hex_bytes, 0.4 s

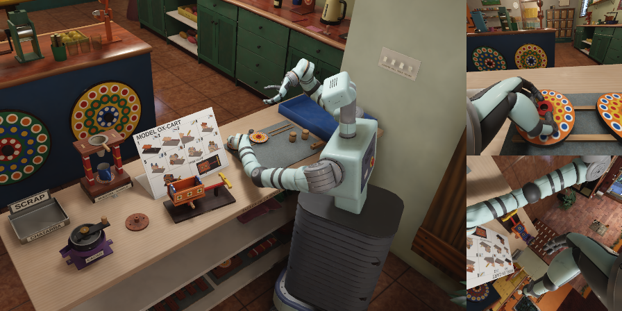R 179 867 1603, -92 36 15, -6 25 -97, 72, tips 12 -3 104, 18 81 105, 4 81 106. L 72 1264 1792, 35 75 56, 85 0 -53, 14, tips 14 -21 90, 14 -58 91, 5 -37 61. Base. Camera 2088, 2 60 80, 100 -4 0

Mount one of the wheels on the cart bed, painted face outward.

8008008008008008001AD8008008008008008008008008008B77FF737800800800FFF8098018018037EC8068007FF7D8800800800
